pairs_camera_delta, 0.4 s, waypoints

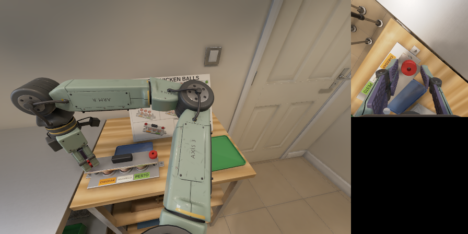R -307 148 436, 0 80 60, -75 -40 53, 45. Base. Camera 476, 0 -80 -60

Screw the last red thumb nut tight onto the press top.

position x=+4 y=-34 z=-57 rotation rx=-0.1 ry=+0.2 rz=+0.2 grip=+36 | base forward=+0 left=+0 turn_left=+0.0
